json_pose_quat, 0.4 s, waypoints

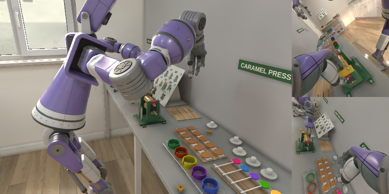R 422 -349 394, 1 0 -100, 76 64 0, 37, tips 15 21 124, 23 73 125, 6 73 125, -10 40 66. L 402 112 168, 0 0 -100, 5 100 0, 36, tips 15 -21 125, 24 -72 125, 6 -72 126, -10 -40 66. Base. Camera -46 -1039 592, 34 87 -35, 93 -36 1
{"right": {"position": [0.422, -0.349, 0.394], "rotation": [0.003, 0.421, 0.907, -0.001], "gripper": 0.037, "thumb": [0.015, 0.021, 0.124], "index": [0.023, 0.073, 0.125], "middle": [0.006, 0.073, 0.125], "ring": [-0.010, 0.040, 0.066]}, "left": {"position": [0.402, 0.112, 0.168], "rotation": [0.001, 0.025, 1.000, -0.001], "gripper": 0.036, "thumb": [0.015, -0.021, 0.125], "index": [0.024, -0.072, 0.125], "middle": [0.006, -0.072, 0.126], "ring": [-0.010, -0.040, 0.066]}, "base": [0.000, 0.000, 0.000]}

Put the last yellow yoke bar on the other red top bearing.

{"right": {"position": [0.422, -0.349, 0.393], "middle": [0.006, 0.074, 0.125]}, "left": {"position": [0.418, 0.137, 0.212], "rotation": [0.033, 0.002, 0.999, -0.001], "gripper": 0.037, "thumb": [0.015, -0.020, 0.125]}}
